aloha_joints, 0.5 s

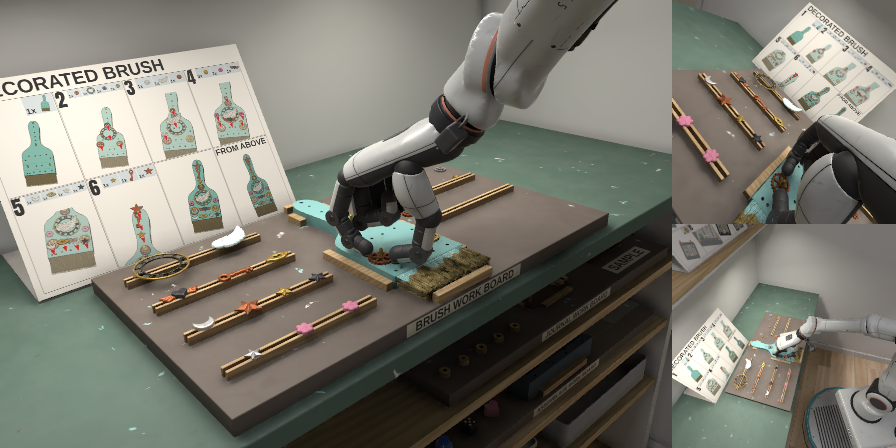R joints 51 5 121 40 42 -96, 470 -321 839, 3 0 -100, 100 -8 3, 12, tips 25 42 155, 26 87 157, 9 64 89, -14 61 80, -31 60 72. Torso joints 369. Base. Camera 183 320 1205, 44 -80 -41, -89 -46 -4
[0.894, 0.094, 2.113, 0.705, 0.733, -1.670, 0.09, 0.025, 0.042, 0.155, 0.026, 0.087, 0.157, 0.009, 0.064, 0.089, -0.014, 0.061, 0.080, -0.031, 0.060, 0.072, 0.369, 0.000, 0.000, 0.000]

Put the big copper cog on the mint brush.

[0.894, 0.093, 2.114, 0.705, 0.732, -1.670, 0.12, 0.025, 0.039, 0.155, 0.025, 0.090, 0.157, 0.009, 0.063, 0.089, -0.014, 0.061, 0.080, -0.031, 0.060, 0.072, 0.369, 0.000, 0.000, 0.000]
